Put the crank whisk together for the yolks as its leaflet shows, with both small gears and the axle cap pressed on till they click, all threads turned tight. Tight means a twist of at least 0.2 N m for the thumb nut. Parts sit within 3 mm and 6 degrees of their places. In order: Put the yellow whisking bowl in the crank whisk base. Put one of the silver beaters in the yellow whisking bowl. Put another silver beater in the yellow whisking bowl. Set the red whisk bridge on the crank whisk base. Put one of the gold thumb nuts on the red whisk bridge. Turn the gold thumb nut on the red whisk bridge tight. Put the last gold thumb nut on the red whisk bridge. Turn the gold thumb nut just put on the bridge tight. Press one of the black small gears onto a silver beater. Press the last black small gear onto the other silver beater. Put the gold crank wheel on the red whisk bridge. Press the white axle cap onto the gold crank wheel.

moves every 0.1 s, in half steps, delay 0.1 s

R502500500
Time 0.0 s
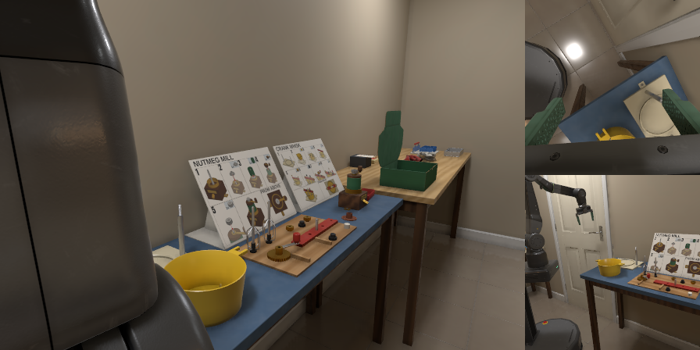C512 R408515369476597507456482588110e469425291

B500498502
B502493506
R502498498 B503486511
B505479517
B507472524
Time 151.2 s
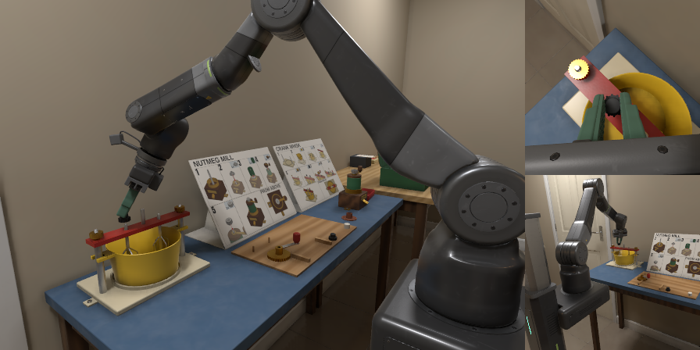C512 R418561433451587489479500598017e512457399

R504498502
hold
hold
R503498501
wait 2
R503500501
R503504501
R503508501
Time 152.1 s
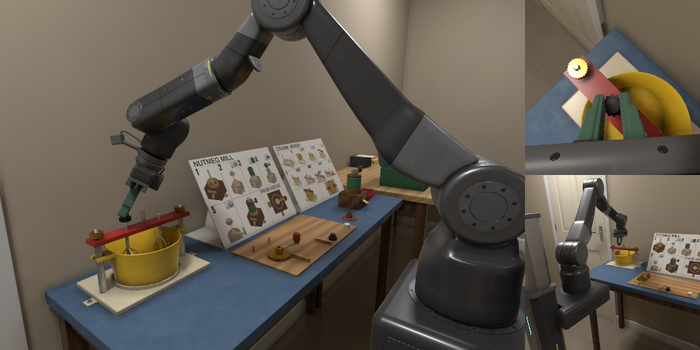C512 R418561434451587489479500598017e512457400

R503508501
R503508501
R502510499
R502510499
R502510499
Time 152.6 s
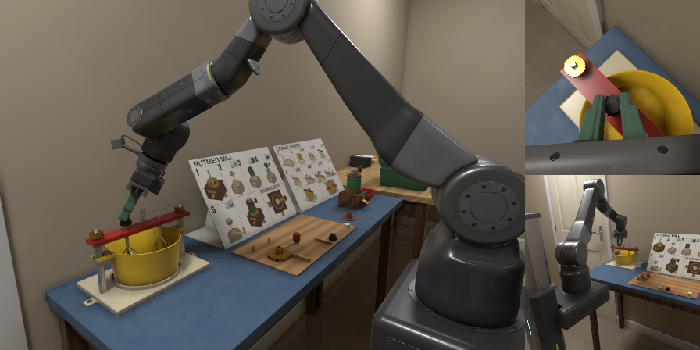C512 R418564434451587489479500598017e511458400

R504510499
R504510499
R503510501
R503512501
R503516501
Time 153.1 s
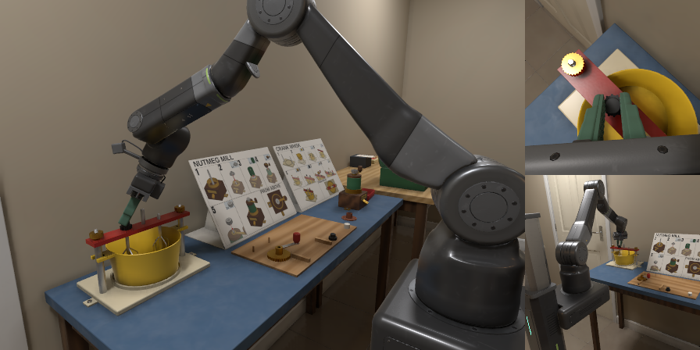C512 R418566434451586489479500598017e511459400

R503522501
hold
R502498499
hold
hold
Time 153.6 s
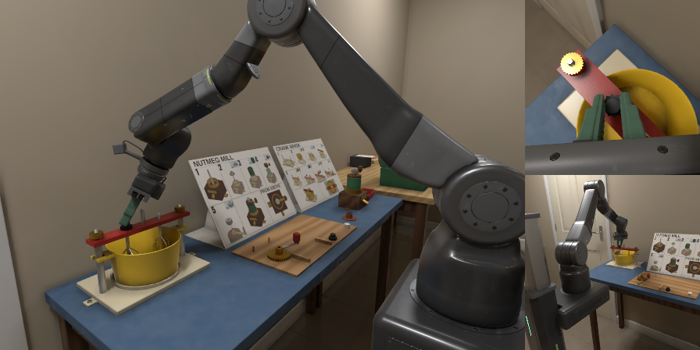C512 R418566434450586489479500598017e510459401

hold
hold
hold
R504500499499500498512
hold
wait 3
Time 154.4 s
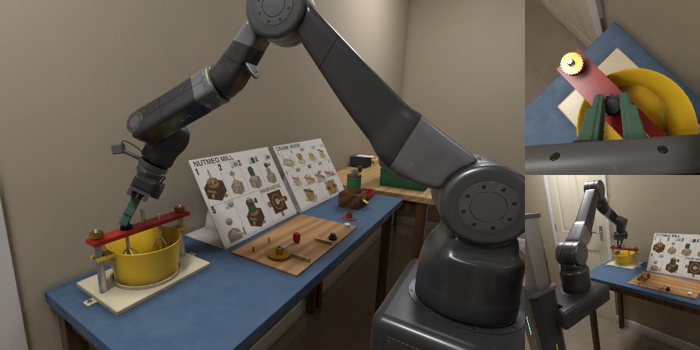C512 R418566434452587489479500598023e510459400

hold
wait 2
R503480501
R506462501
R517442508
R534438516500502500506
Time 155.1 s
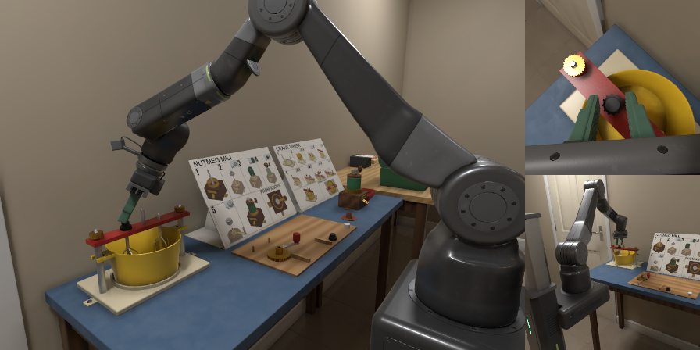C512 R418563434452587489479501598029e512458400

R564448532500508500500
R593468546500512500500
R612488553500514500500
R619504555500516500500
R620514554500516500500
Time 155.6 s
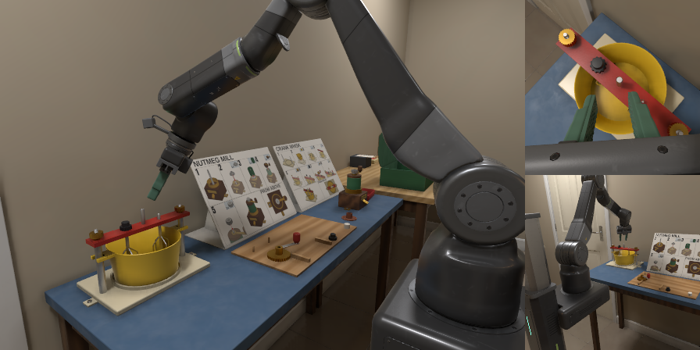C512 R437552443451587493486501599035e526446401

R619518553500516500500
R619520553500516500500
R621522552500518500500
R620526550501518497500
R618528551501518497500
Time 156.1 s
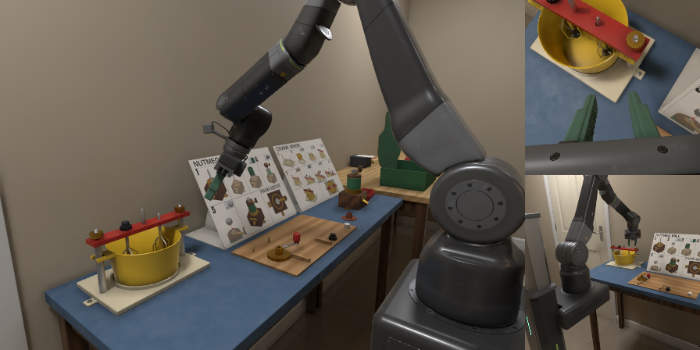C512 R469557458449586500502501600035e541440407

R618530551500520500500
R619530553500520500500
R618532551501522497500
R615534550501522497500
R615536550502524499500
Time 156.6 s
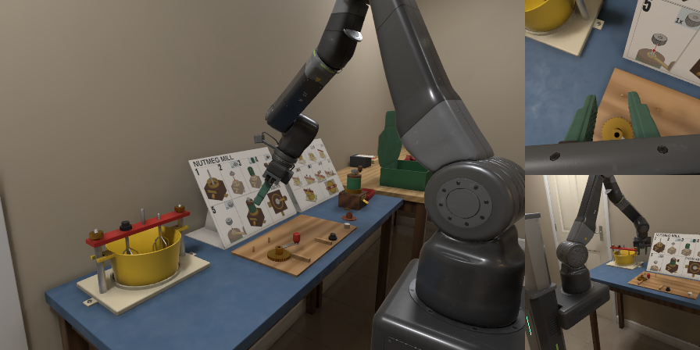C512 R500566472451587509520501598035e552439415

R616538552500524500500
R615542550500526500500
R615544550500526500500
R614546549501526497500
R611548548501526497500
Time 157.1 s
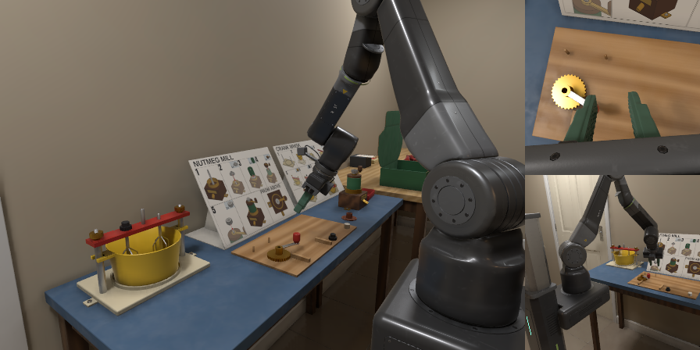C512 R531577486454586520542501591035e563443429

R601550543502524499500
R588550538500520500500
R560542525500514500500
R533532514502508499500
R514516503
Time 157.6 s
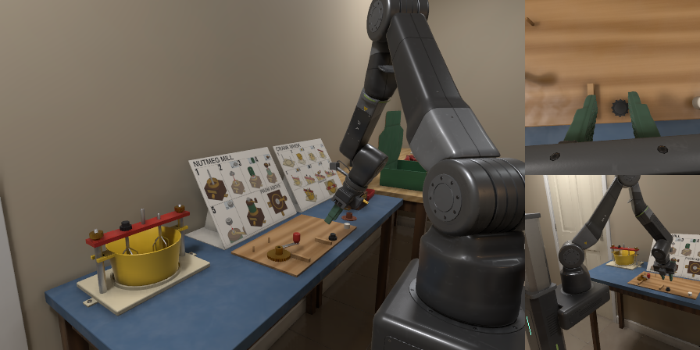C512 R556590497459587528559501581035e575452443

R504504499
hold
hold
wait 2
R497498495
hold
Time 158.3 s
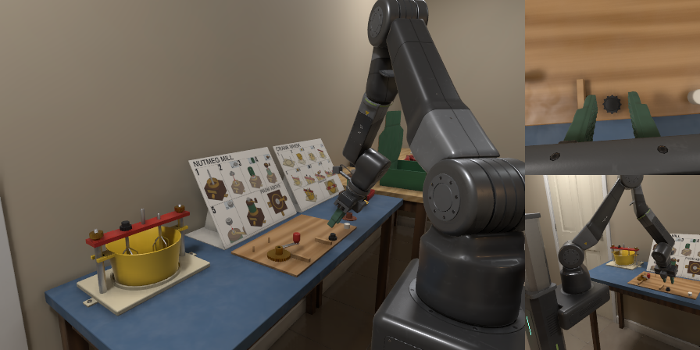C512 R558592498460587530560500580035e576453445

hold
hold
R499508498500502500500
R499518498
R499528498
R499534498
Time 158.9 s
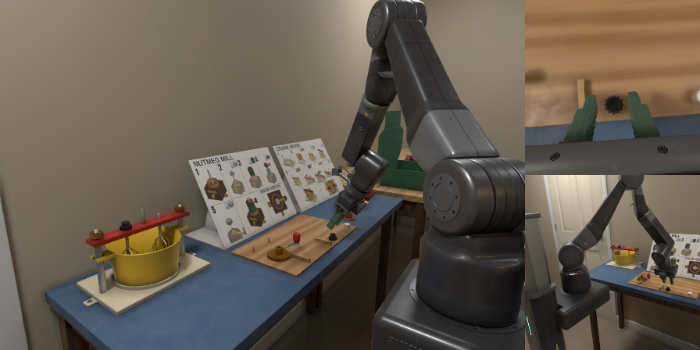C512 R557594497460587530560500580035e576455447

R499530498
R499522498
R501510497
R501502497
hold
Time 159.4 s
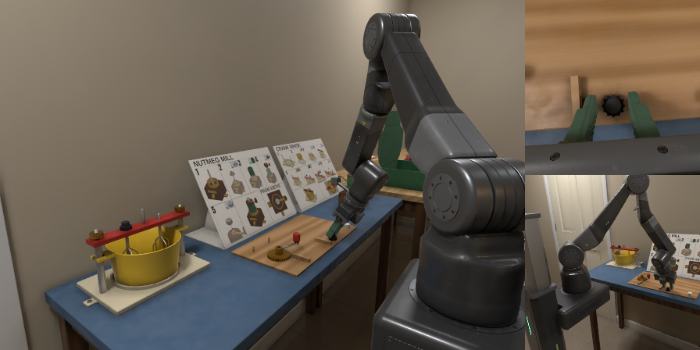C512 R557601497460587530560501580035e576460452

R501498497500502500466
hold
hold
hold
hold
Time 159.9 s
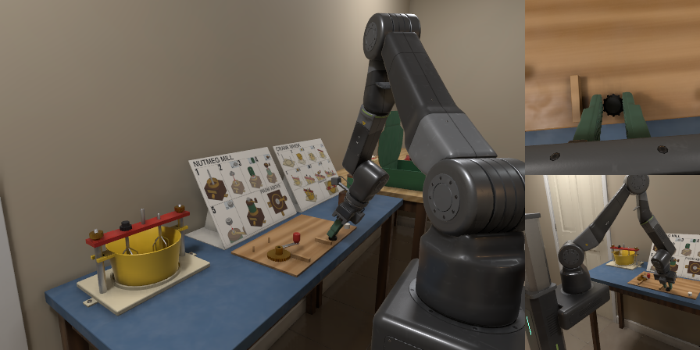C512 R557601497460587530561501579017e576460452

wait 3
R499482498
R499462498
R498432497
R495408496
R484388491500498500500
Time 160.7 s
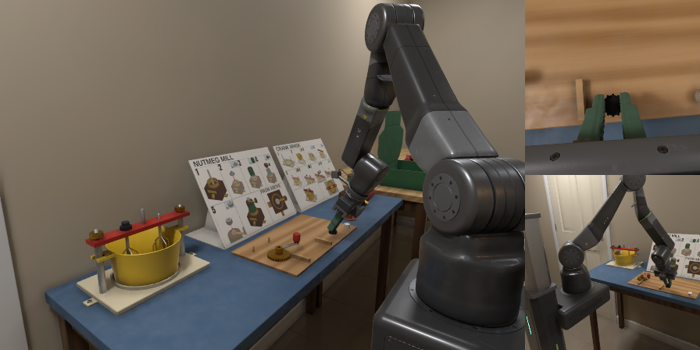C512 R557593497460587530561501579017e575454446

R472382487500494500500
R447392478500490500500
R422412470500484500500
R401438463500480500500
R387460457500478500500
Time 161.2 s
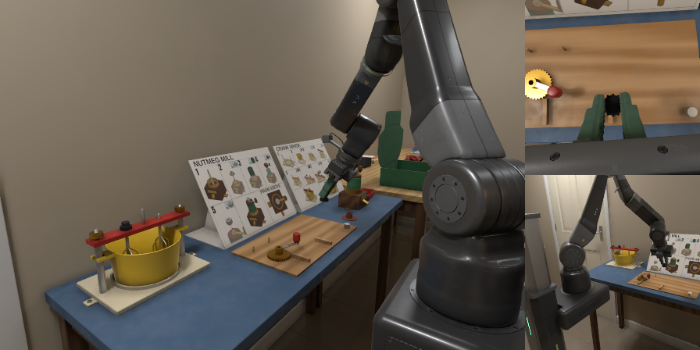C512 R546565493458587527555500583017e571438423

R381476454500476500500
R378486454501476502500
R378490454501478502500
R378494454498478501500
R378496454498480501500
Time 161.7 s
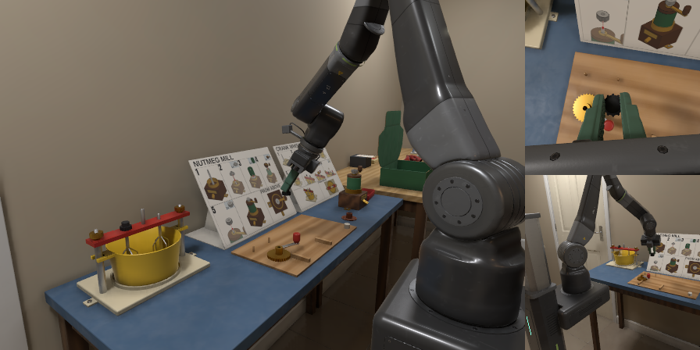C512 R514559482454587518537500593017e560436414

R379498456499480503500
R381498455501480502500
R381498455500482500500
R381498455498482501500
R381496455499482503500
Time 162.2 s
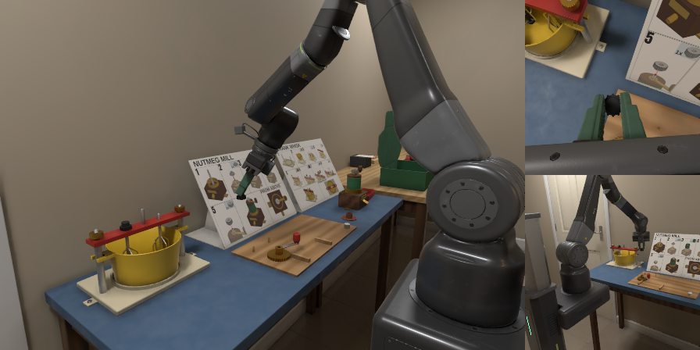C512 R481559470452587509519500598017e545440411

R381494455501484502500
R381492455501484502500
R382488456500484500500
R386486458498486501500
R403494463499488503500
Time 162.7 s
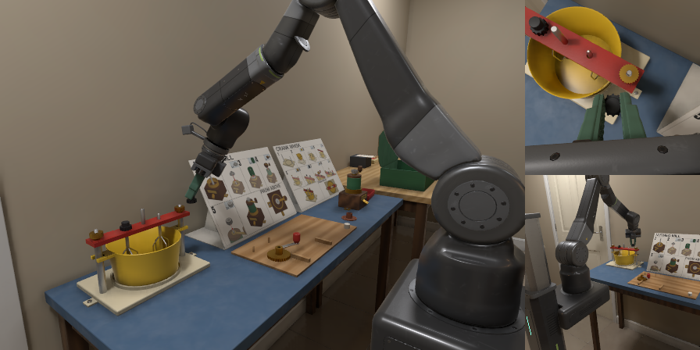C512 R449557458451587501504501600017e530446407

R428506471499490503500
R458520484
R481526493
R496518498
hold
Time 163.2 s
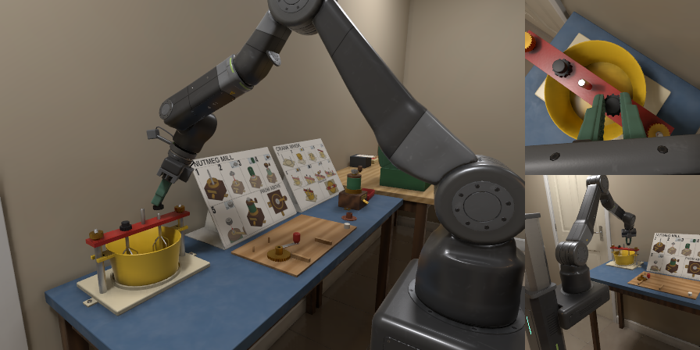C512 R432560452451587497497501600017e519453406

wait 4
R503498501
hold
R503498501
hold
hold
R503500501502498499500
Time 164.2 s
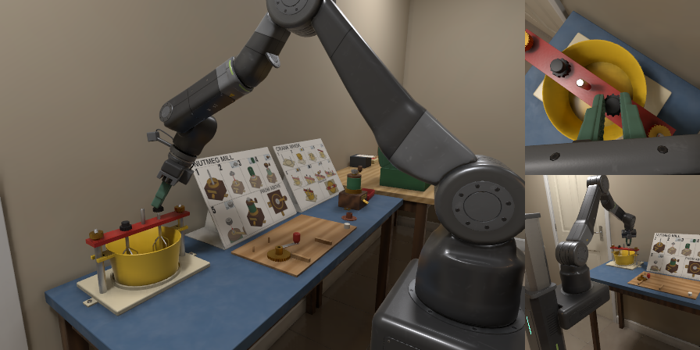C512 R432561452450587497497501600017e519454407

R503502501
R503506501502500499500
R503508501
R502510499
R503510498
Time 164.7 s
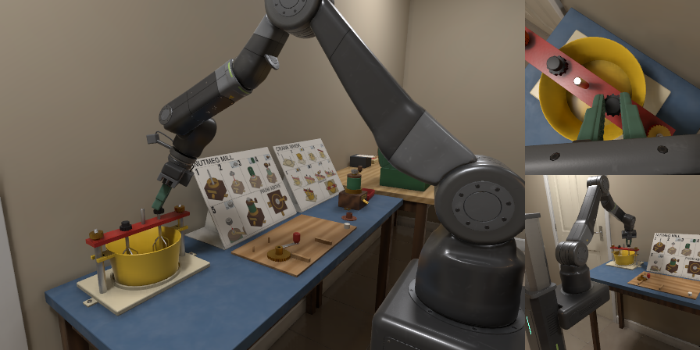C512 R432563453451587498496500600017e519454407

R503510498
R502510499
R502510499
R502510499
R503510501
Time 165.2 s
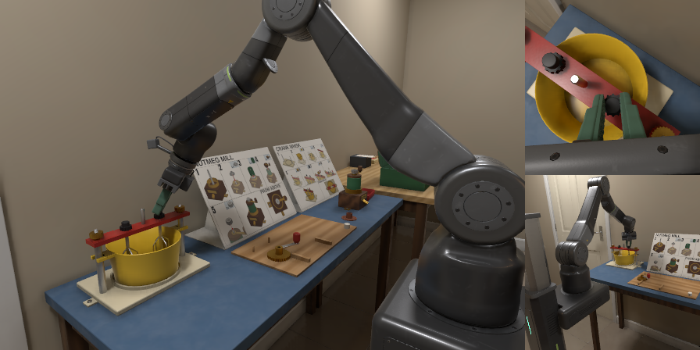C512 R432566452451587498496500600017e517456407

R503512501
R503516498
R503520498
R503522498
R502500499500500500500
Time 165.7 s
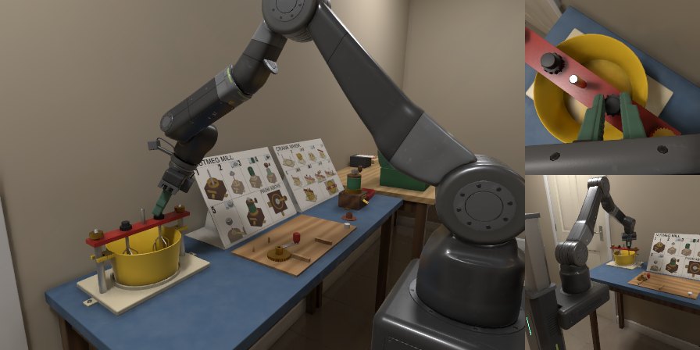C512 R432566452450586498496500600017e517456408

R502500499499500498500
hold
hold
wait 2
R504500499500500500512
R504500499499500498500
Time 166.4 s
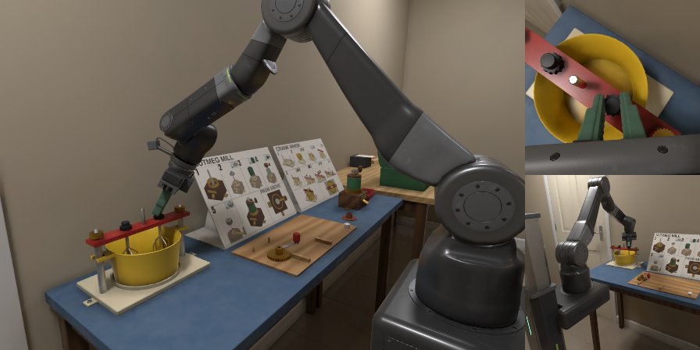C512 R432566452450587498496500600017e517456408

hold
R502498499
hold
hold
hold
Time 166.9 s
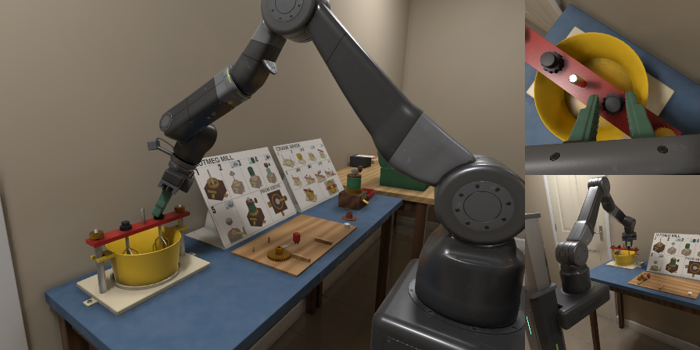C512 R432567452451587498496501600029e517456408

R502484499
R504468499
R519464499
R537472502
R570484508502498499500
R600496513502496499510
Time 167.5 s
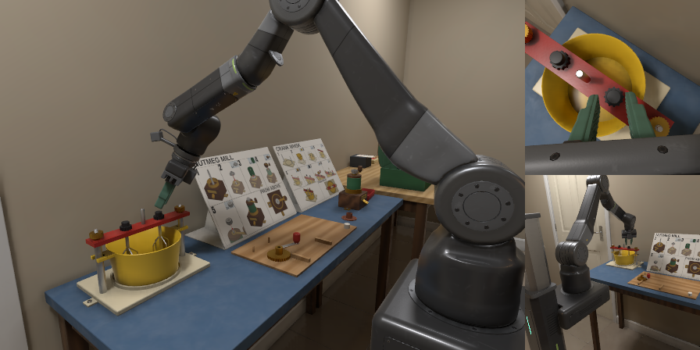C512 R436561452451587498496501600029e521452406

R621506516501492497500
R627514521499488496500
R629522524499480496500
R629528524499476496500
R626534524501476494500
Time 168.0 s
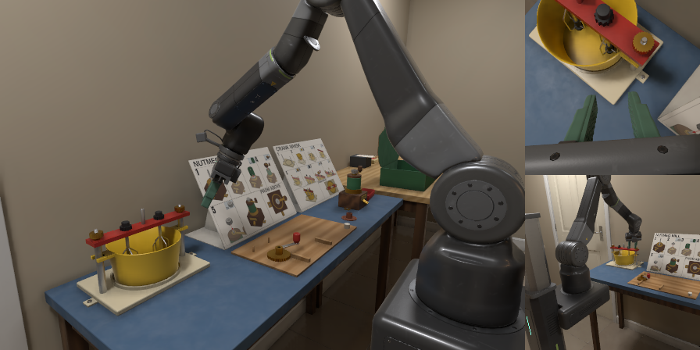C512 R466563457453588494487500599039e536444411

R625540522501478494500
R623548522499482496500
R617554521501490497500
R603560518
R587562514501502497500
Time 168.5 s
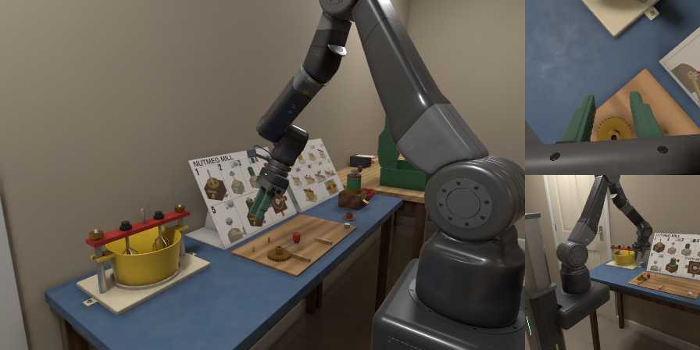C512 R499575464458590487470500595039e546445422

R557554510501502497500
R529540504
R512522499
R503506498
hold
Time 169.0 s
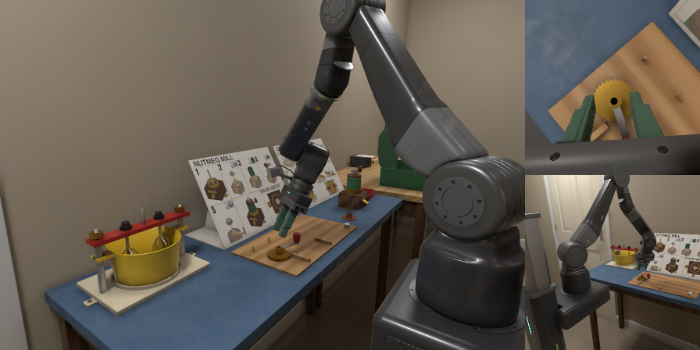C512 R512587466458590487470500596039e548451432

hold
hold
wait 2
R498498497
hold
hold
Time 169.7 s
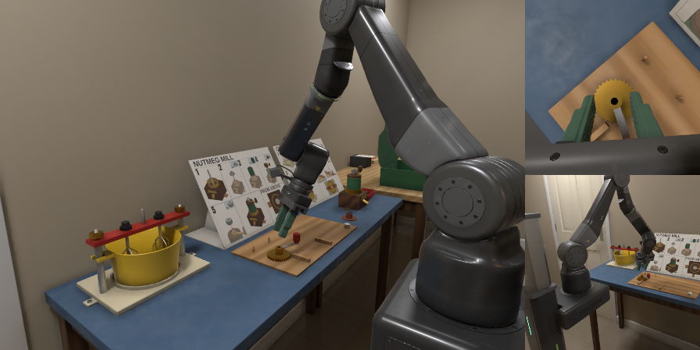C512 R512587466459590487470500596039e548450432

hold
R502508499
R501518497
R499530498500498500500
R499538498
R499542498
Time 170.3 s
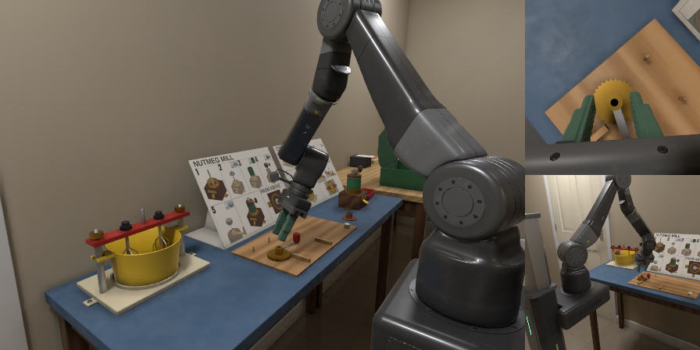C512 R512591466459590487470500595039e546453435

R501538497
R502530499
R502520499
R502510499
hold
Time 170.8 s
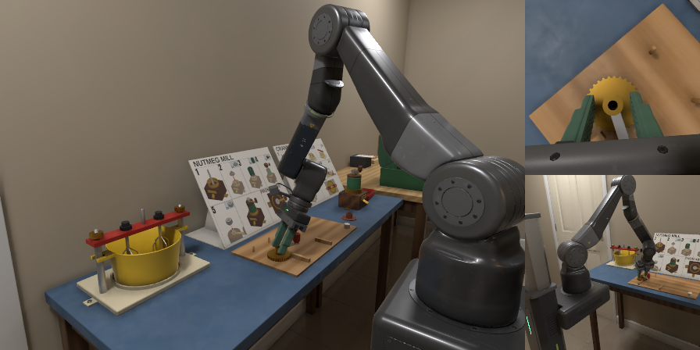C512 R512600466459590486470500595039e543460440

hold
R501498497500500500462
hold
hold
hold
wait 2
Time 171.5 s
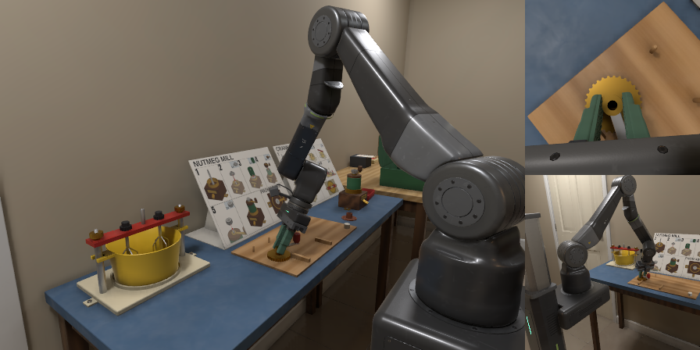C512 R512601466459590486470500595021e543460441

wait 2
R499482498
R499460498
R499428498
R495400496
R486380493500498500500
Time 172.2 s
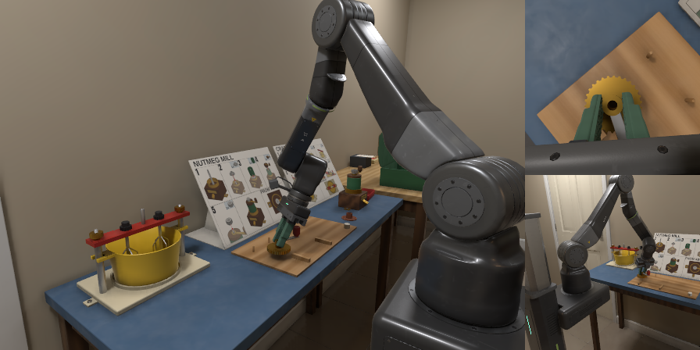C512 R511593466459590486470500595021e545454436

R471376488500494500500
R448384484500490500500
R425398478500488500500
R405422472500486500500
R390442468501484502500
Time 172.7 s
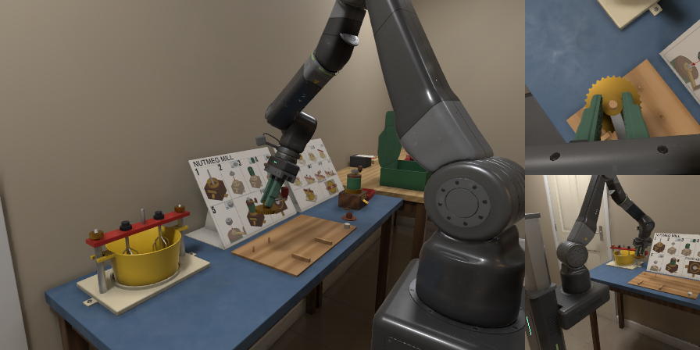C512 R501563463460590484464501593021e551440416

R381462466501482502500
R379474463500482500500
R376484462500484500500
R376488462499486503500
R376490465499488503500
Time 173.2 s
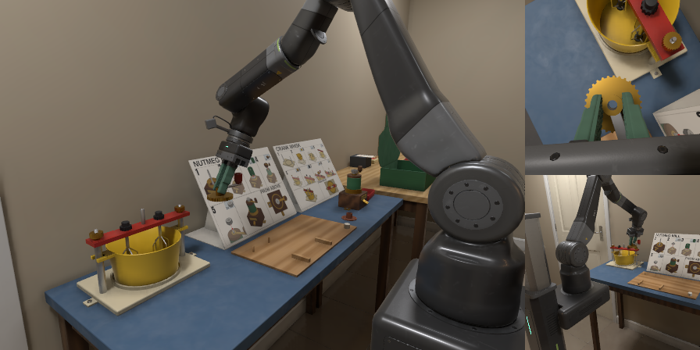C512 R469553454464591478450501586021e538443410

R377488467500488500500
R379486466500488500500
R387484467501488502500
R407490473501490502500
R432500481499492503500
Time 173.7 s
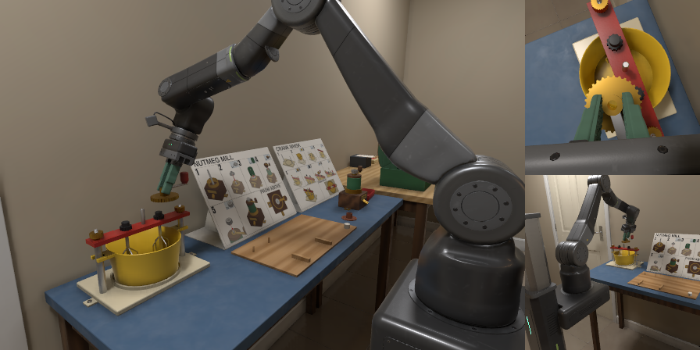C512 R436551445467591474440501580021e520454408

R460516491
R483524497
R497516499
hold
R504498499
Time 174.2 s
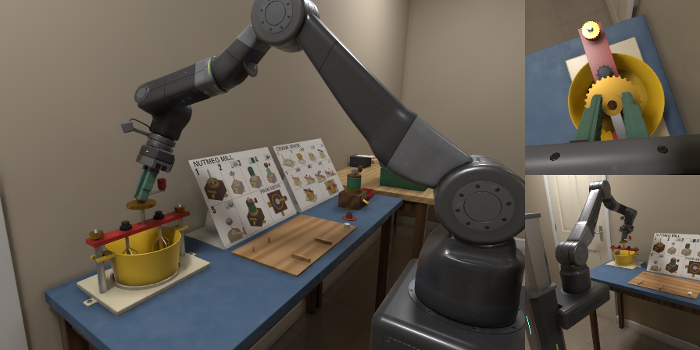C512 R425555442467590472437501578021e513460408

hold
hold
R503498501
R503502501
R503506501
R503508501
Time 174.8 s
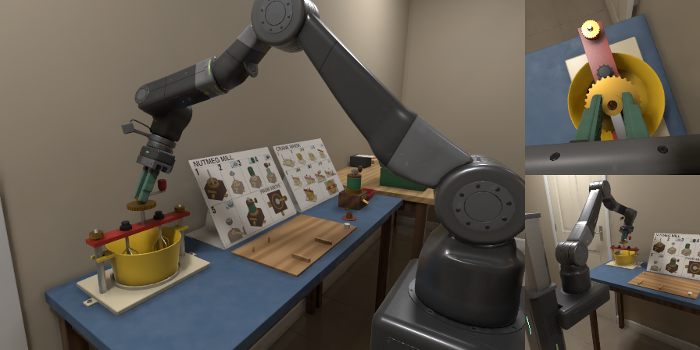C512 R425555442467590472437501578021e513461408

R503508501
R502508499
R502508499
R503508498
R503508501
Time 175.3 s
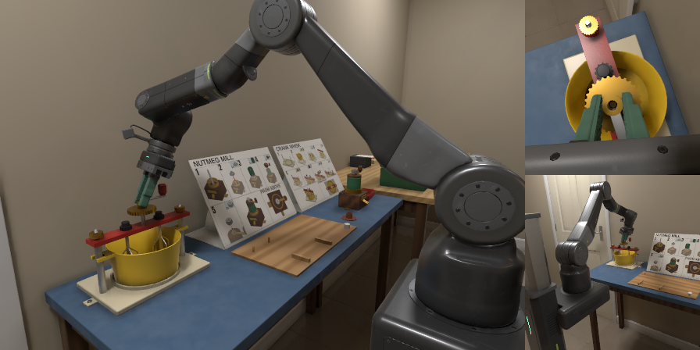C512 R425558442467590472437501578021e512462409

R503508501
R503508501
R503508498
R503508498
R502508499
